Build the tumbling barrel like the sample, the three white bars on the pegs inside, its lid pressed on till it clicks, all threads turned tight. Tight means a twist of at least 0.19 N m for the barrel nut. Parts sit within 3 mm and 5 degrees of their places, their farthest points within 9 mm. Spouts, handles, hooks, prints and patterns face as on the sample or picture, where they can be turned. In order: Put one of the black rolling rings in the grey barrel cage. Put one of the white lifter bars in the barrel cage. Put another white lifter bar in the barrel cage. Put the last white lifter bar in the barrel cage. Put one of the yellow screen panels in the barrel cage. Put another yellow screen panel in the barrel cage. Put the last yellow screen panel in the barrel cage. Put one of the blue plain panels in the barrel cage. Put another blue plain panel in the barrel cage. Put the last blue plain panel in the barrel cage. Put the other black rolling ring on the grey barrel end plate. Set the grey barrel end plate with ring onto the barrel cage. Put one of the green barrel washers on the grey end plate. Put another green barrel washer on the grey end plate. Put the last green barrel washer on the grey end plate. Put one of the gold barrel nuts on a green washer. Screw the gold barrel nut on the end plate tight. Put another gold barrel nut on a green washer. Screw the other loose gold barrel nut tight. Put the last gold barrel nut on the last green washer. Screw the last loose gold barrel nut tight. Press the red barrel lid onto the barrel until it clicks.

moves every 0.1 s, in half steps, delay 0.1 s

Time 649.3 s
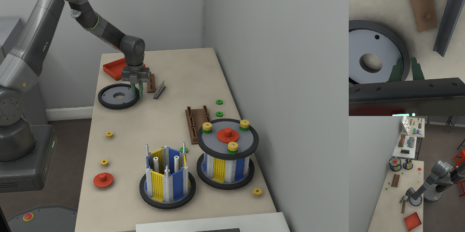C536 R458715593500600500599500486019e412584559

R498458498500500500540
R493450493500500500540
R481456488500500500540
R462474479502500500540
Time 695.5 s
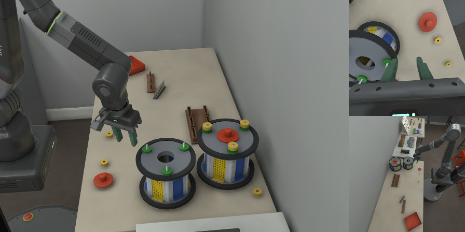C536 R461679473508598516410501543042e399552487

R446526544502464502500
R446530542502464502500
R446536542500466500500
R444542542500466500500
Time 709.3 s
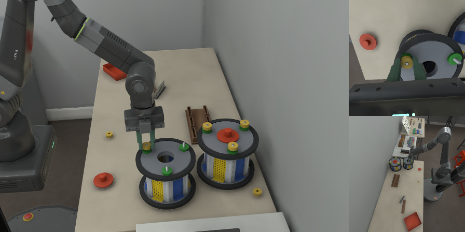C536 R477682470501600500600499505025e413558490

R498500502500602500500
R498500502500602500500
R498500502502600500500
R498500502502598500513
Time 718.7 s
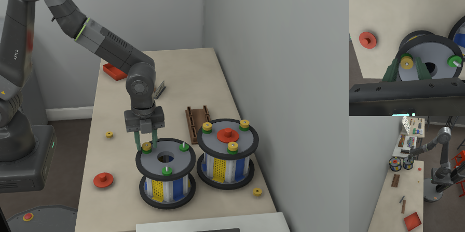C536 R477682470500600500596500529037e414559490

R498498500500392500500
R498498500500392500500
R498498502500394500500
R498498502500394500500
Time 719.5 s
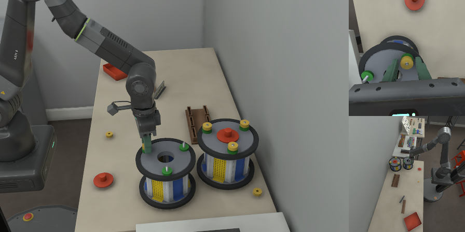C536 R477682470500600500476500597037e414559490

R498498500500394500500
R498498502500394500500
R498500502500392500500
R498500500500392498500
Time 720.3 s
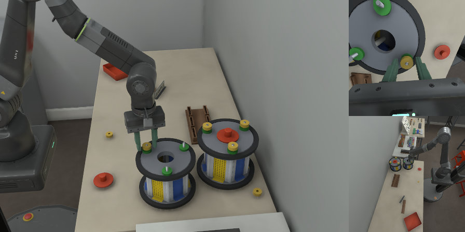C536 R477683470499600500408499462037e414559490

R498498502500396500462
R498500500500412500500
R498500500500432500500
R498498500500462498500
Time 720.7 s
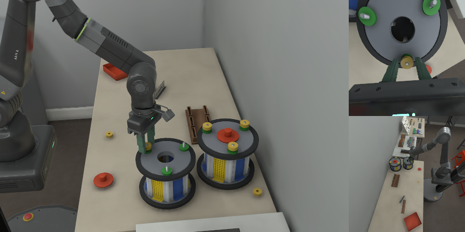C536 R477683470499600500455499411037e414559490

R498498500500486498500
hold
hold
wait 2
R498498500500528500508
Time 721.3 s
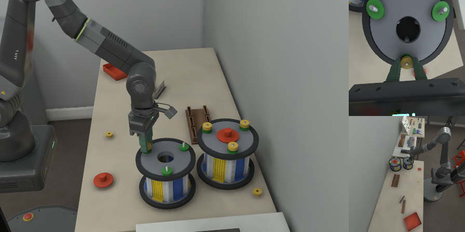C536 R477683470500600499466499406026e414559490

R498498500500558500500
R498498500500582500500
R498498500500598500500
R498498500500606500500
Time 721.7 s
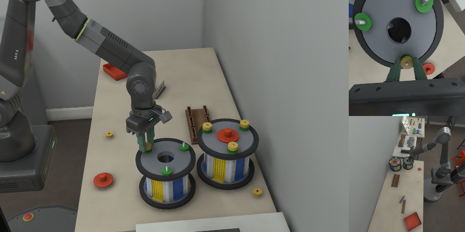C536 R477683470500600500433499426026e414559490

R498498500500606500500
R498498502500606500500
R498498502500608500500
R498498500500608500500
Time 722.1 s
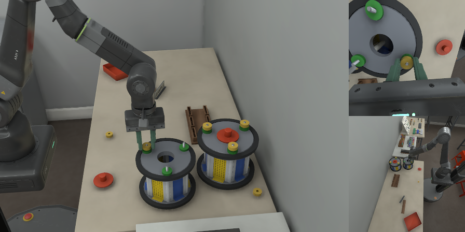C536 R477683470499600500400499496027e414559490

R498498500500608500500
R498498500500606500500
R498498500500606500500
R498498502500608500500
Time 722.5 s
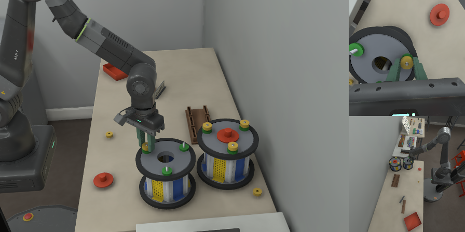C536 R477683470499600500429499570027e414559490

R498498502500608500500
R498498502500606500500
R498498500500606500500
R498498500500608500500
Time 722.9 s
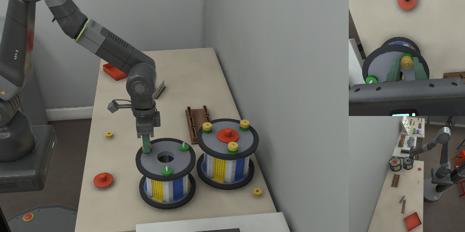C536 R477683470500600501501499600027e414559490

R498498500500608500500
R498498502500608500500
R498498502500608500500
R498498502500606500500
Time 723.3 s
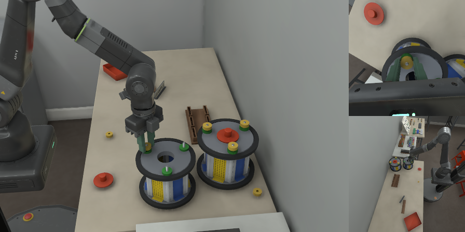C536 R477683470500600500574499568027e414559490

R498498500500606500500
R498498500500608500500
R498498500500608500500
R498498502500606500500
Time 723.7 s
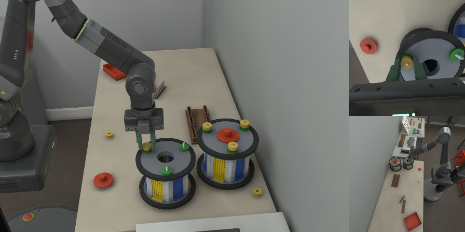C536 R477683470501600500600499493027e414559490

R498498502500606500500
R498498502500608500500
R498498500500606500511
R498498500500590500500
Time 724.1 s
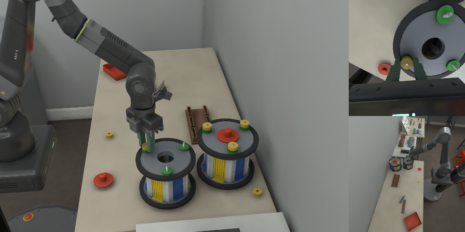C536 R477683470500600500564499423027e414559490

R498498500500568500500
R498498500500538500500
hold
R498500502500502500500
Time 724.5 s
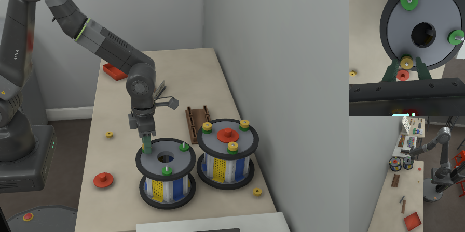C536 R477683470500600499519499402038e414559490

hold
hold
R498498500
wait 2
R498498500500472500500
R498498500500442500500
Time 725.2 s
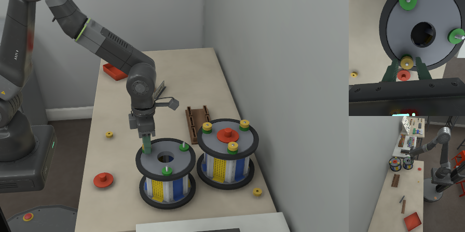C536 R477683470500600499517500401038e414559490

R498498500500420500500
R498498500500404500500
R498498502500396500500
R498500502500394500500
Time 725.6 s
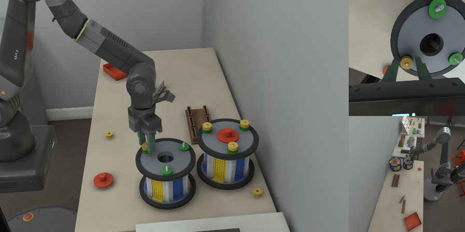C536 R477683470500600499567500426038e414559490

R498500500500392500500
R498498500500392500500
R498498500500394500500
R498498500500398500462
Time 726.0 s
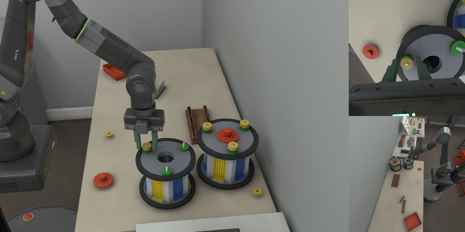C536 R477683470500600500600500498038e414559490

R498500500500412500500
R498498502500432500500
R498498502500462500500
R498498500500486500500
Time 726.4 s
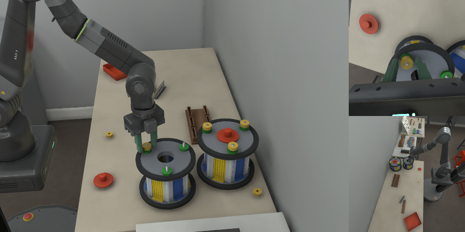C536 R477683470500600500580500559038e414559490

hold
hold
hold
hold
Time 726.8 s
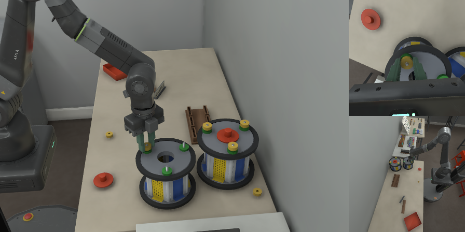C536 R477683471500600500577500564026e414559490

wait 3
R498500500500504500500
R498500500500518500500
R498500500500534500500
R498500500500550500500
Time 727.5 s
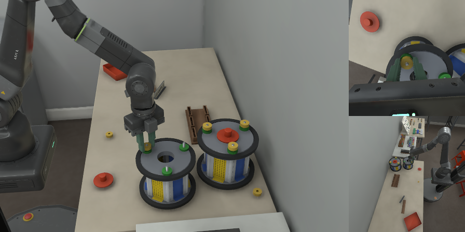C536 R477683471500600500582500557026e414559490

R498500500500560500500
R498500500500556500500
R498498500500544500500
R498498500500526500500
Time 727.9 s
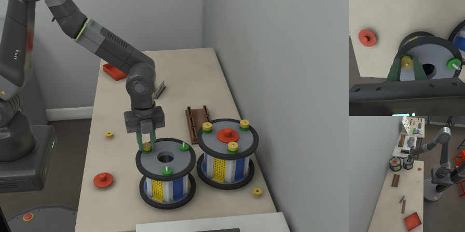C536 R477683471500600500598500521026e414559490

hold
hold
hold
hold
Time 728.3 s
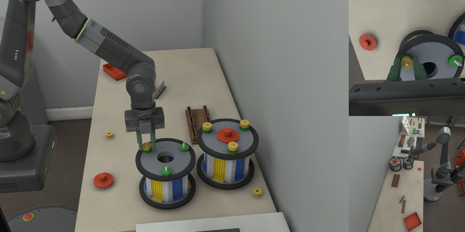C536 R477683471500600500599500514026e414559490

R498498500500518500500
R498498500500538500500
R496498500500554500500
R496498500500560500500
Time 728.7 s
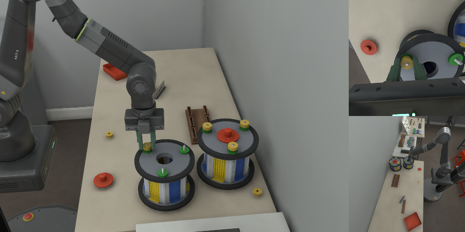C536 R477683471500600500600500496026e414559490

R496498500500554500500
R498498500500542500500
R498498500500524500500
hold
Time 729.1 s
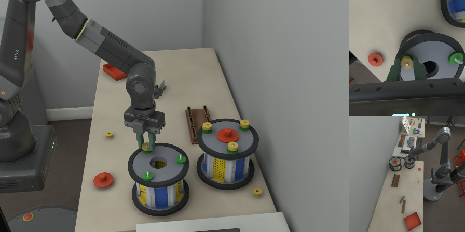C536 R477683470500600500592500460026e414559490

hold
hold
hold
hold
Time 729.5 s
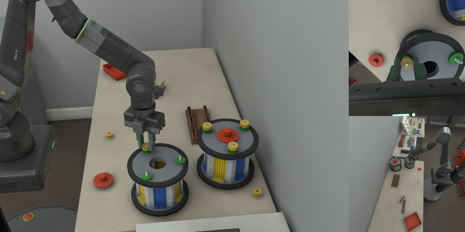C536 R477683470500600500592500460026e414559490

R498508502500502500500
R498516502
R498524502
R498528502500506500500
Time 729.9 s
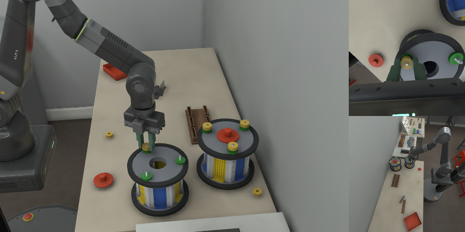C536 R477683470500600500592500460026e414559490

R498530502500526500500
R498530502500548500500
R498530502502558500500
R498530502502556500500
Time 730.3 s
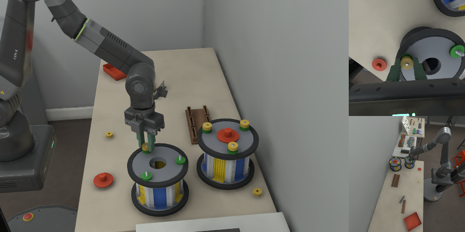C536 R477683470501600499581499442026e414559490

R498526502500538502500
R498524502500518502500
hold
hold
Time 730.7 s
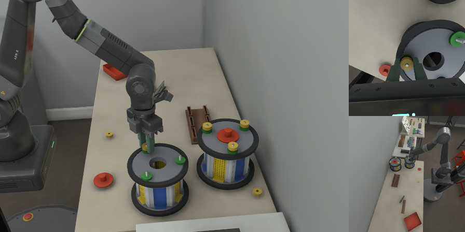C536 R477684470501600499567499426026e415559490

R498526502
hold
R498528502
R498530502500504500500
R498530502502518500500
R498530502502532502500
R498528502500538502500
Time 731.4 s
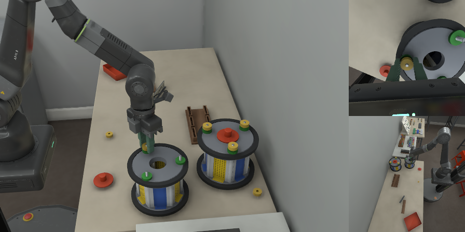C536 R477684470501600500563499423026e415559490

R498528502500536500500
R498528502500524500500
hold
hold
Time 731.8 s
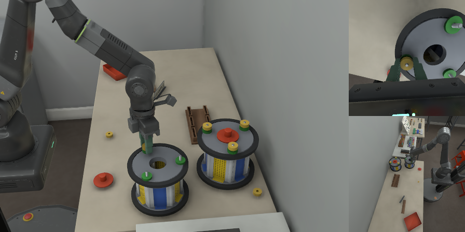C536 R477684470501600500545500411026e415559490

R500516502
R500506502500504502512
R500502502
R500500502
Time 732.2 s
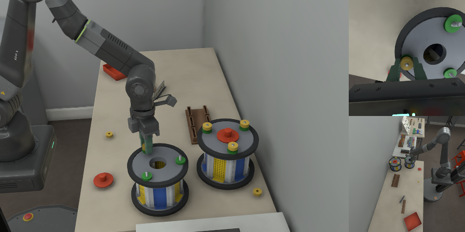C536 R477684470500600500544500410026e415559490

R500500502500500500500
hold
hold
hold
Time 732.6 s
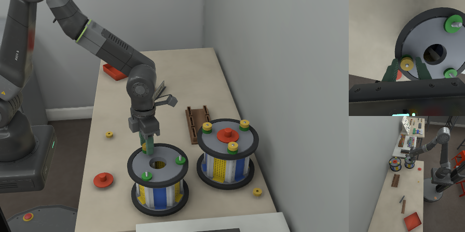C536 R477684470500600500544500410038e415559490

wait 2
R498492500
R498488500
R496490500
hold
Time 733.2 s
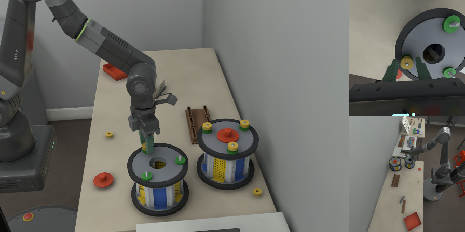C536 R477682470500600500544500410038e414559490

hold
hold
R500500500500476500500
R500500500500448500500
R498500502500424498500
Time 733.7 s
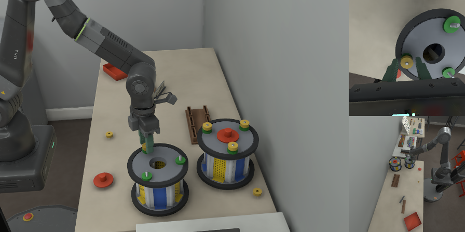C536 R477682470500600500550500413038e414559490

R498498502500410498500
R498498500500404500500
R498500500500402500500
R498500500500400500500
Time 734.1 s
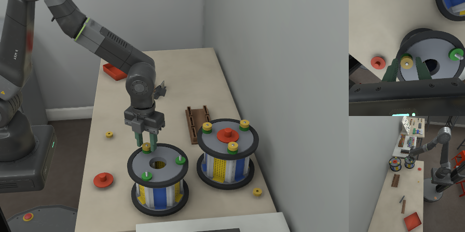C536 R477682470500600500592500460038e414559490

R498498500500404500462
R498498500500418500500
R498500502500436500500
R498500502500464500500
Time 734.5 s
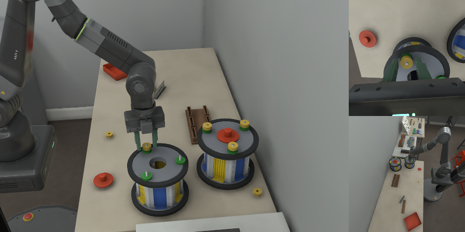C536 R477682470500600500598500522038e414559490

hold
hold
hold
hold
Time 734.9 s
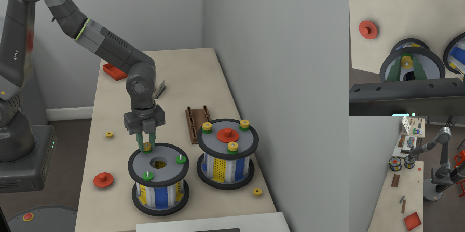C536 R477682470500600500590500543025e414559490

hold
hold
hold
hold
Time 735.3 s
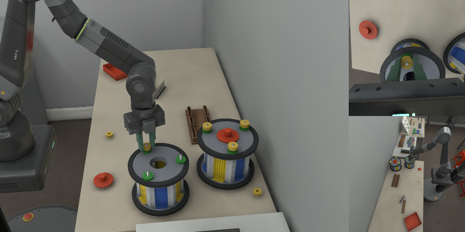C536 R477682470500600500590500543025e414559490

hold
hold
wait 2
R498506500
R498512500
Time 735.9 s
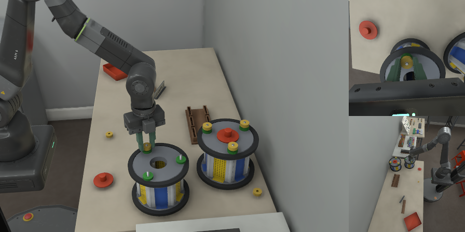C536 R477682470500600500590500543025e414559490

R498516500
R498520500500500500500
R498522500500514500500
R498522500500528500500
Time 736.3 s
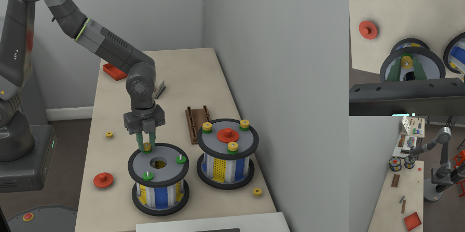C536 R477682470500600500590500543025e414559490

R498522500500536500500
R498520502500536500500
R498520502502526500500
R496520500502512500500
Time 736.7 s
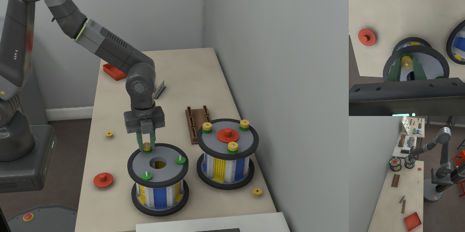C536 R477683470501600499597500525025e414559490

hold
hold
hold
hold
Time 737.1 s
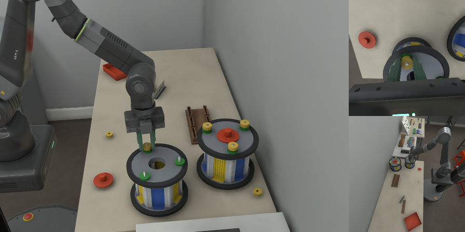C536 R477683470501600500598499519025e414559490

hold
hold
R496510500
R496504500500504502513
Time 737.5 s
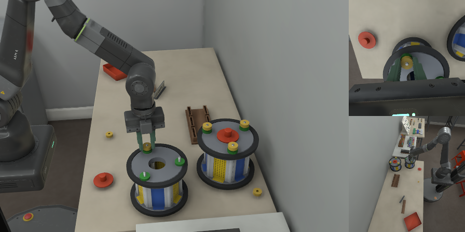C536 R477683470501600500598499519025e414559490

R496502500
R496500500
R496500500502504500500
hold
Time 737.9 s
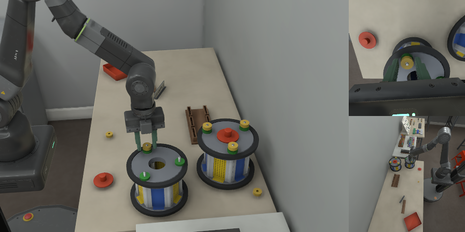C536 R477683470500600500598500518038e414559490

hold
hold
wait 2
R498478502
R496460504500498500506
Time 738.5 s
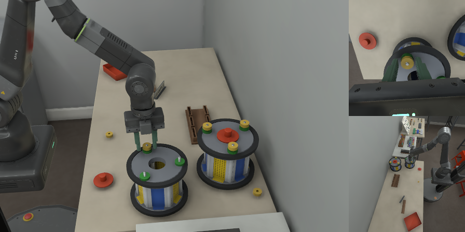C536 R477683470500600500599500517038e414559490

R487464517500488500500
R477484532502478500500
R470502544504472500500
R468514548504466502500
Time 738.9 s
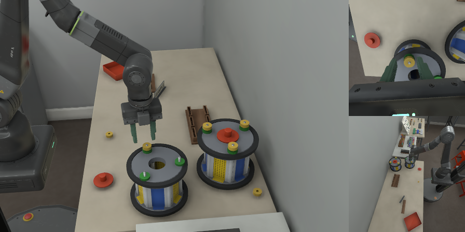C536 R474677474500600501597500526044e408556491

R466522549504464502500
R464524551504466502500
R464524549504466502500
R466524549504464502500
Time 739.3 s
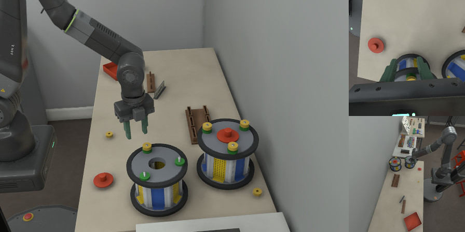C536 R467681485498600503587500550044e406555495

R466526549504464502500
R464528549504466502500
R464530549504466502500
R464530549504466502500
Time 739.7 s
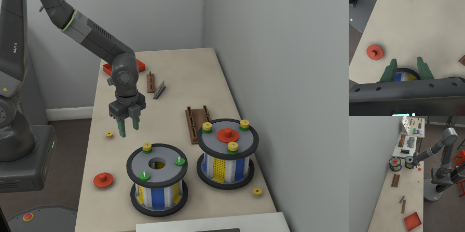C536 R460687496495600505571500571044e406555500

R464530547502464504500
R466530547502464504500
R464530549504466504500
R466530549504466502500
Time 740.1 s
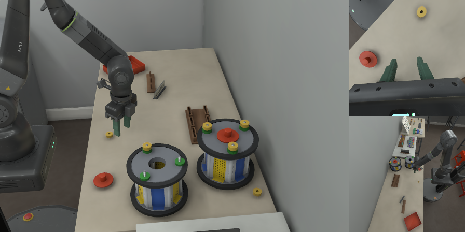C536 R452694506491599505549500587044e408557506

R464532547502466504500
R464532547502466504500
R464532547502464504500
R466532547502464504500
